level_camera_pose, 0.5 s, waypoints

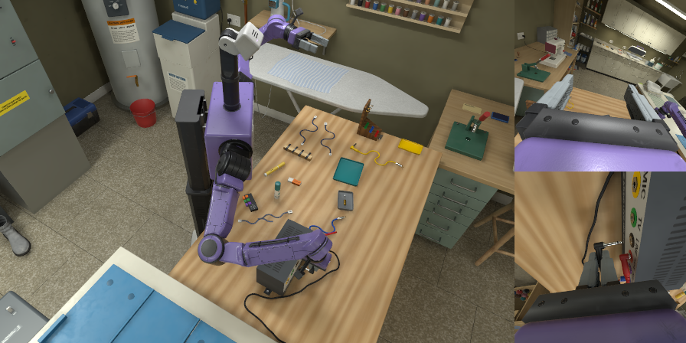R 203 1164 605, 10 98 18, -86 0 51, 10. L 253 741 1348, 82 10 -56, -54 -19 -82, 94. Base. Camera 1267, 0 74 67, 100 0 0
R551791401510598518414500551010 L563685587582510444446481418094 B500500500

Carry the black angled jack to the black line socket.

R546791404510598518414500551000
